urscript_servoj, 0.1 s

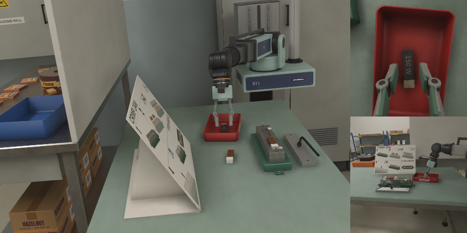R joints 28 94 72 69 7 -76 -23, 658 -284 35, 34 -3 -94, -9 -100 0, 36. Torso joints 534. Base. Camera 2011 -414 557, -94 -3 -34, 0 100 -9
servoj([0.4802, 1.6468, 0.072, 0.069, 0.1297, -1.3265, -0.4008])
rq_move(159)
set_torso([0.534])
set_base([0.000, 0.000, 0.0000])

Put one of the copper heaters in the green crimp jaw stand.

servoj([0.4711, 1.7004, 0.079, 0.076, 0.1252, -1.3787, -0.3846])
rq_move(146)
